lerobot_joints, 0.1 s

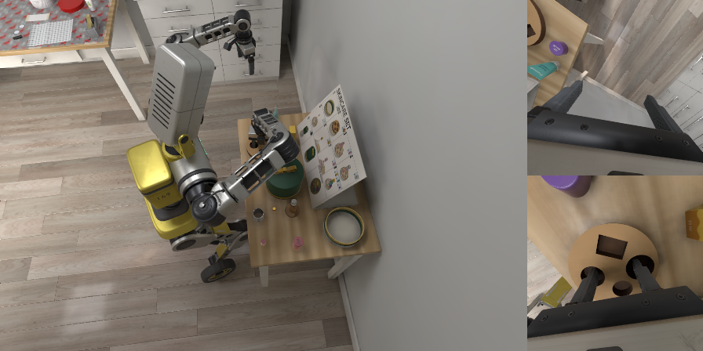R joints 104 -10 -123 85 -69 57 27, 374 87 19, -1 0 -100, 85 -53 -1, 61. L joints 91 66 -72 88 90 -109 22, 450 400 208, 0 0 -100, 0 100 0, 110. Torso joints 324. Base. Camera 56 -601 1200, 19 41 -89, 90 -44 -1
{"right_j1.pos": 104.2, "right_j2.pos": -9.6, "right_j3.pos": -123.2, "right_j4.pos": 85.3, "right_j5.pos": -69.4, "right_j6.pos": 56.9, "right_j7.pos": 26.6, "right_grip.pos": 55, "left_j1.pos": 90.6, "left_j2.pos": 65.6, "left_j3.pos": -71.9, "left_j4.pos": 87.8, "left_j5.pos": 89.7, "left_j6.pos": -108.8, "left_j7.pos": 22.4, "left_grip.pos": 100, "t1.pos": 324.0, "forward.pos": 0.0, "left.pos": 0.0, "turn_left.pos": 0.0}

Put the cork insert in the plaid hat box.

{"right_j1.pos": 104.2, "right_j2.pos": -9.8, "right_j3.pos": -123.2, "right_j4.pos": 85.2, "right_j5.pos": -69.4, "right_j6.pos": 56.9, "right_j7.pos": 26.7, "right_grip.pos": 29, "left_j1.pos": 90.6, "left_j2.pos": 65.6, "left_j3.pos": -71.9, "left_j4.pos": 87.8, "left_j5.pos": 89.7, "left_j6.pos": -108.8, "left_j7.pos": 22.4, "left_grip.pos": 100, "t1.pos": 324.0, "forward.pos": 0.0, "left.pos": 0.0, "turn_left.pos": 0.0}
